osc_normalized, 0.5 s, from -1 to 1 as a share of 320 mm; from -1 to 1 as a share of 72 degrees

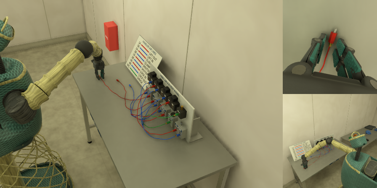R 762 291 19, 0 0 -100, 100 -3 0, 29. Base. Camera 4 -1569 1368, 42 67 -61, 85 -53 0

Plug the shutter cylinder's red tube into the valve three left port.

[-0.001, -0.006, 0.021, -0.003, -0.002, -0.005, 1.00, 0.000, 0.000, 0.000]
